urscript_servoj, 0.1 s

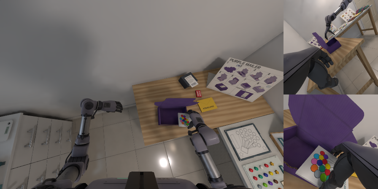R joints -38 27 127 5 -49 26, 302 -356 106, 4 0 -100, 100 -6 4, 96, tips 15 -15 122, 25 99 126, 5 99 126, -15 99 122, -40 104 102. L joints -3 19 111 71 -94 -71, 363 192 121, 1 -26 -96, -3 96 -26, 42, tips 15 -19 125, 23 -75 126, 5 -75 125, -13 -75 122, -34 -76 109. Torso joints 569. Base. Head 0 69. Camera 216 0 856, 36 0 -93, 0 -100 0
servoj([-0.6704, 0.4757, 2.2112, 0.0840, -0.8474, 0.4584]) # right
rq_move(0) # right
set_thumb([0.015, -0.015, 0.122]) # right
set_index([0.025, 0.099, 0.126]) # right
set_middle([0.005, 0.099, 0.126]) # right
set_ring([-0.015, 0.099, 0.122]) # right
set_little([-0.040, 0.104, 0.102]) # right
servoj([-0.0529, 0.3300, 1.9440, 1.2465, -1.6397, -1.2423]) # left
rq_move(144) # left
set_thumb([0.015, -0.019, 0.125]) # left
set_index([0.023, -0.075, 0.126]) # left
set_middle([0.005, -0.075, 0.125]) # left
set_ring([-0.013, -0.075, 0.122]) # left
set_little([-0.034, -0.076, 0.109]) # left
set_torso([0.569])
set_base([0.000, 0.000, 0.0000])
set_head([0.0010, 1.2000])

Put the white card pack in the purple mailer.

servoj([-0.6206, 0.3583, 2.2250, 0.0789, -0.9105, 0.3414]) # right
rq_move(33) # right
set_thumb([0.014, -0.006, 0.124]) # right
set_index([0.024, 0.089, 0.127]) # right
set_middle([0.005, 0.092, 0.126]) # right
set_ring([-0.016, 0.096, 0.122]) # right
set_little([-0.041, 0.103, 0.102]) # right
servoj([-0.0515, 0.3393, 1.9430, 1.2532, -1.6373, -1.2417]) # left
set_middle([0.005, -0.076, 0.125]) # left
set_ring([-0.013, -0.076, 0.122]) # left
set_head([-0.0005, 1.2000])
